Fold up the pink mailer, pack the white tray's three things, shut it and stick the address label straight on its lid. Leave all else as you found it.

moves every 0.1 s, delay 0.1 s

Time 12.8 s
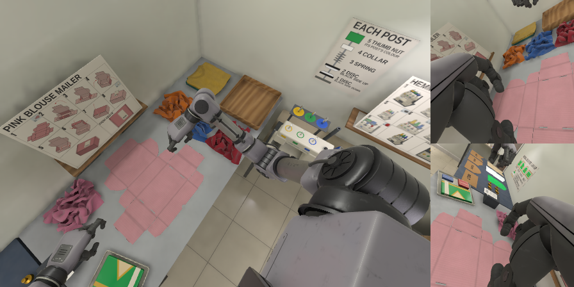C566 R463664319481597485424476440025t515518609i523574610m505543574r489540566l473537559e548648295 L403664238503597524489525404025t515482608i523426609m505456574r489460566l473463560e459648158 E447566

R500520500e499520500 L500520500e500520501
R500519500e499520500 L500519500e499520501
R500520500e500520500 L500520500e500520500
R500521500e500520500 L500521500e500521500
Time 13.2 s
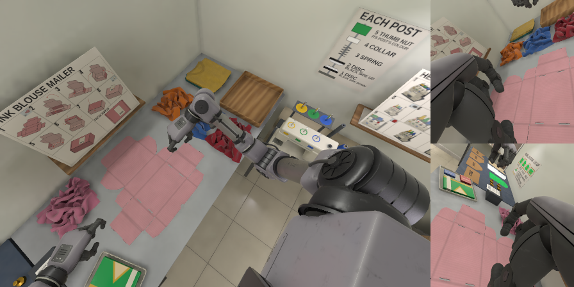C566 R463664319481597485424476440025t515518609i523574610m505543574r489540566l473537559e548648295 L403664238503597524489525404025t515482608i523426609m505456574r489460566l473463560e459648158 E447566

R500520500e499520501 L500520500e499521501
R500521500e500521500 L500520500e500521500
R500520500e500520501 L500520500e499521500
R500521500e500521500 L500522500e500521500
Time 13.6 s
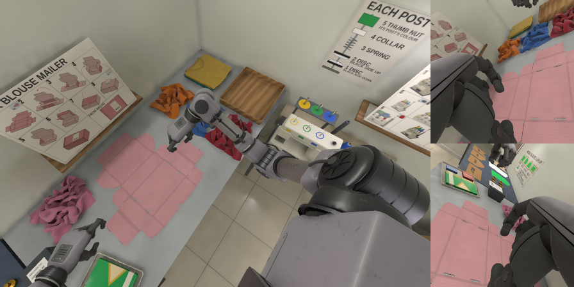C566 R463664319481597485424476440025t515518609i523574610m505543574r489540566l473537559e548648295 L403664238503597525489525404025t515482608i523426609m505456574r489460566l473463560e459649158 E447566

R500519500e499520501 L500520500e500520500
R500521500e500520500 L500520500e500520501
R500520500e500521500 L500519500e499521500
R501521500e500521500 L500521500e500521500
